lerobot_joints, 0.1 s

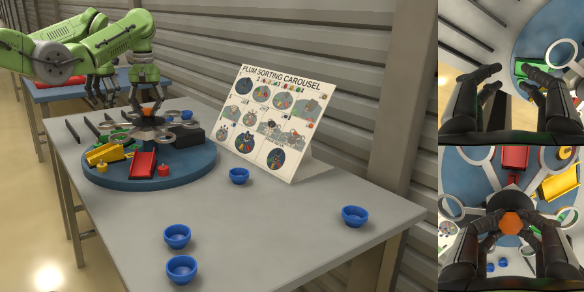R joints -23 12 40 56 128 138 -5, 534 0 163, 0 0 -100, -91 41 0, 16, tips 20 -15 146, 18 16 146, -18 13 146, -18 -15 146. L joints 0 -26 71 64 126 140 -113, 455 199 162, 0 0 -100, 51 -86 0, 31, tips 19 24 147, 18 -23 146, -18 -24 147, -18 23 147. Torso joints 808. Base. Camera 159 -1019 489, 49 78 -39, 85 -53 0
{"right_j1.pos": -23.5, "right_j2.pos": 12.0, "right_j3.pos": 40.5, "right_j4.pos": 55.6, "right_j5.pos": 127.7, "right_j6.pos": 137.9, "right_j7.pos": -4.9, "right_grip.pos": 13, "right_thumb_x.pos": 19.6, "right_thumb_y.pos": -15.5, "right_thumb_z.pos": 145.6, "right_index_x.pos": 18.4, "right_index_y.pos": 16.4, "right_index_z.pos": 146.0, "right_middle_x.pos": -18.4, "right_middle_y.pos": 13.2, "right_middle_z.pos": 145.5, "right_ring_x.pos": -18.4, "right_ring_y.pos": -15.3, "right_ring_z.pos": 145.7, "left_j1.pos": -0.1, "left_j2.pos": -25.6, "left_j3.pos": 70.9, "left_j4.pos": 63.7, "left_j5.pos": 125.9, "left_j6.pos": 140.0, "left_j7.pos": -113.1, "left_grip.pos": 25, "left_thumb_x.pos": 18.7, "left_thumb_y.pos": 23.9, "left_thumb_z.pos": 147.0, "left_index_x.pos": 18.4, "left_index_y.pos": -23.3, "left_index_z.pos": 146.3, "left_middle_x.pos": -18.4, "left_middle_y.pos": -23.8, "left_middle_z.pos": 146.8, "left_ring_x.pos": -18.4, "left_ring_y.pos": 23.4, "left_ring_z.pos": 146.7, "t1.pos": 808.1, "forward.pos": 0.0, "left.pos": 0.0, "turn_left.pos": 0.0}

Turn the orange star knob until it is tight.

{"right_j1.pos": -23.5, "right_j2.pos": 13.5, "right_j3.pos": 36.0, "right_j4.pos": 59.9, "right_j5.pos": 125.2, "right_j6.pos": 141.0, "right_j7.pos": 23.2, "right_grip.pos": 1, "right_thumb_x.pos": 18.6, "right_thumb_y.pos": 5.5, "right_thumb_z.pos": 135.6, "right_index_x.pos": 18.4, "right_index_y.pos": -16.2, "right_index_z.pos": 128.4, "right_middle_x.pos": -18.4, "right_middle_y.pos": -15.4, "right_middle_z.pos": 129.9, "right_ring_x.pos": -18.4, "right_ring_y.pos": 15.2, "right_ring_z.pos": 129.1, "left_j1.pos": -0.1, "left_j2.pos": -25.8, "left_j3.pos": 71.0, "left_j4.pos": 63.9, "left_j5.pos": 125.9, "left_j6.pos": 140.1, "left_j7.pos": -113.1, "left_grip.pos": 25, "left_thumb_x.pos": 18.7, "left_thumb_y.pos": 24.5, "left_thumb_z.pos": 146.9, "left_index_x.pos": 18.4, "left_index_y.pos": -23.6, "left_index_z.pos": 146.4, "left_middle_x.pos": -18.4, "left_middle_y.pos": -23.7, "left_middle_z.pos": 146.5, "left_ring_x.pos": -18.4, "left_ring_y.pos": 23.0, "left_ring_z.pos": 146.3, "t1.pos": 808.2, "forward.pos": -0.2, "left.pos": -0.1, "turn_left.pos": 0.0}
